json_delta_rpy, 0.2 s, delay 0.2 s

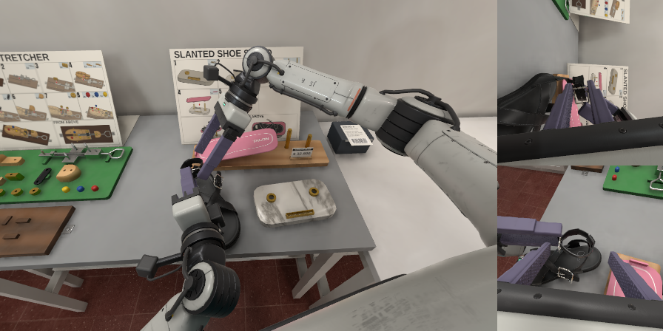R 519 -22 117, -14 63 -77, 98 -4 -21, 108. L 470 16 116, 97 5 -22, 21 10 97, 28. Head -18 48. Camera 145 -25 491, 64 -21 -74, -31 -95 0

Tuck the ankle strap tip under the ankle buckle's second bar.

{"left": {"position": {"x": 0.0, "y": 0.0, "z": 0.1}, "rotation": {"roll": 0.2, "pitch": 0.4, "yaw": 0.0}, "grip": 0.35}}
